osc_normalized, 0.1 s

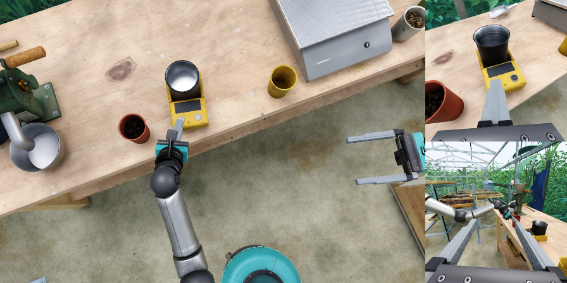R 410 -258 318, 25 96 -7, 96 -26 -11, 80. L 680 72 100, 69 -34 -64, -44 -90 1, 0. Camera 440 59 1005, 17 -6 -98, -36 -93 0

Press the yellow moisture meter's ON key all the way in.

[0.000, 0.000, 0.000, 0.000, 0.000, 0.000, -1.00, 0.017, -0.004, -0.030, 0.010, 0.010, 0.004, 0.99]
